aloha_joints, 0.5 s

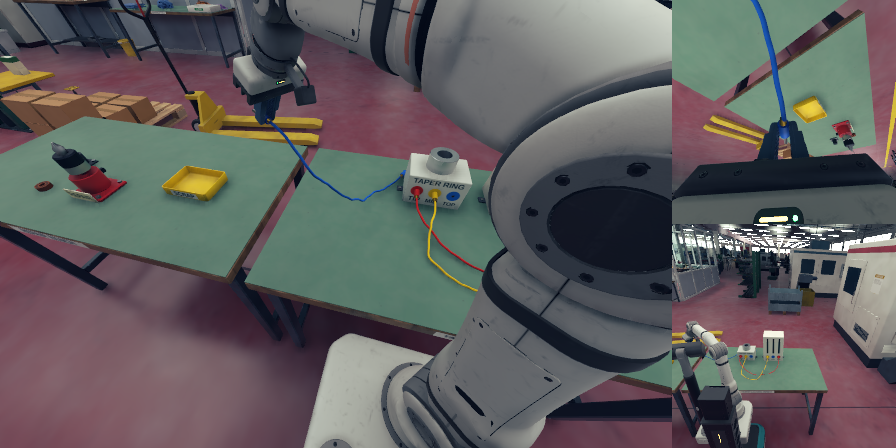R joints -48 5 83 7 60 -14, 417 431 1105, 27 46 -84, -87 50 -1, 14. Torso joints 280. Base. Camera -1 170 1308, 63 17 -76, 26 -97 0
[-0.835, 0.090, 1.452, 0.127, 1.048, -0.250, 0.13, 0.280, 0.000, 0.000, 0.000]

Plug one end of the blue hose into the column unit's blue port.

[-1.063, 0.036, 1.374, -0.051, 1.156, 0.095, 0.00, 0.280, 0.000, 0.000, 0.000]
